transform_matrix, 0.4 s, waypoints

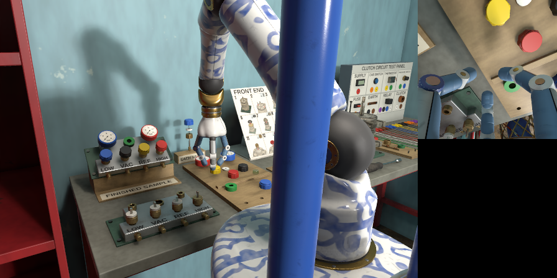R 522 47 69, -1 -1 -100, -71 -70 1, 35, tips 0 -26 147, 22 13 147, -22 13 146. Base. Camera -306 328 407, 91 -30 -29, -31 -95 -1
matrix: 0.700 -0.714 -0.009 0.522 -0.714 -0.700 -0.006 0.047 -0.002 0.010 -1.000 0.069; gripper: 0.035; thumb: 0.000 -0.026 0.147; index: 0.022 0.013 0.147; middle: -0.022 0.013 0.146
base: 0.000 0.000 0.000

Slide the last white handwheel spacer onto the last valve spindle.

matrix: 0.642 -0.767 -0.005 0.610 -0.767 -0.642 -0.011 -0.035 0.005 0.011 -1.000 0.051; gripper: 0.036; index: 0.023 0.013 0.147
